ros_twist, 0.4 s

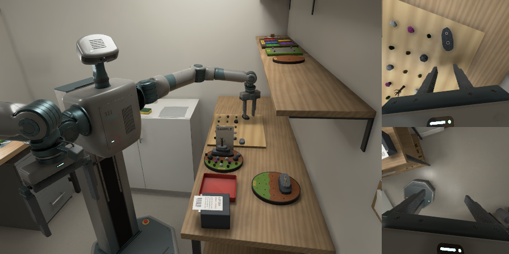R 433 -442 322, 0 0 -100, 0 -100 0, 128. L 398 842 74, 0 -1 -100, 65 76 -1, 51. Base. Camera 975 -660 780, -52 73 -44, 83 55 -6

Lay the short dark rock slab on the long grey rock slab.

right_twist: {linear: {x: 0.000, y: 0.000, z: 0.000}, angular: {x: 0.00, y: 0.00, z: 0.00}}
right_gripper: {position: 0.128}
left_twist: {linear: {x: -0.090, y: 0.123, z: -0.034}, angular: {x: 0.00, y: -0.02, z: 0.04}}
left_gripper: {position: 0.051}
cmd_vel: {linear: {x: 0.000, y: 0.000}, angular: {z: 0.000}}
